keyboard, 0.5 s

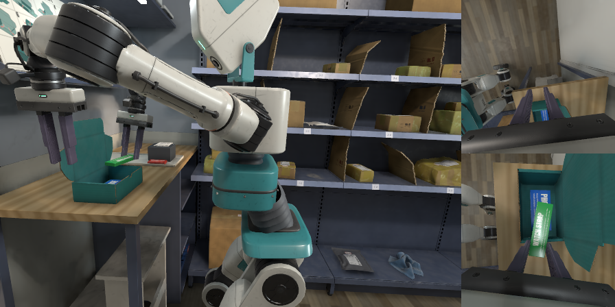R -385 233 961, -11 98 -16, -97 -8 22, 41. L -400 159 594, 1 99 12, -100 0 4, 30. Base. Camera 339, 1 21 98, 100 -4 0

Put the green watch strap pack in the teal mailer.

R> a23 f14 s63 i1 q9 x5
